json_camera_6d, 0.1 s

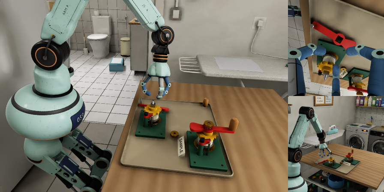R 54 3 839, -8 97 25, 94 16 -31, 50, tips 0 -33 134, 28 17 134, -29 16 134. Base. Camera 479, 2 -88 -48
{"arm": {"position": [0.054, 0.003, 0.839], "rotation": [0.341, -0.205, 0.917, 0.936, 0.159, -0.313], "gripper": 0.050, "thumb": [0.000, -0.033, 0.134], "index": [0.028, 0.017, 0.134], "middle": [-0.029, 0.016, 0.134]}, "base": [0.000, 0.000, 0.000]}

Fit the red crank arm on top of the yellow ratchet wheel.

{"arm": {"position": [0.058, 0.010, 0.864], "rotation": [0.606, -0.102, 0.789, 0.790, 0.195, -0.581], "gripper": 0.050, "thumb": [0.000, -0.033, 0.133], "index": [0.028, 0.017, 0.133], "middle": [-0.029, 0.016, 0.134]}, "base": [0.000, 0.000, 0.000]}
